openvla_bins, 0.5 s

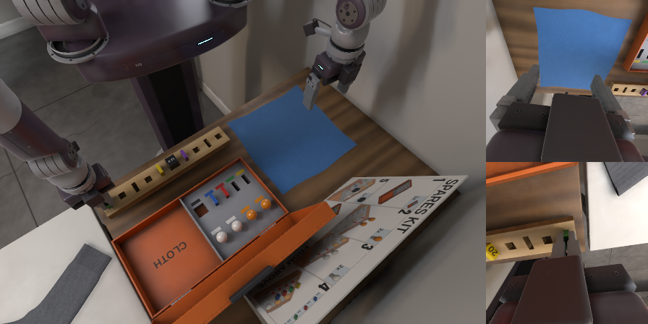R -343 99 705, 0 48 88, -79 53 -29, 8. L 199 -162 679, 0 48 88, -87 44 -24, 94. Base. Camera 710, 0 -48 -88

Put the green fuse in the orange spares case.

168 107 101 128 128 128 0 128 128 128 128 128 128 255 128 128 128
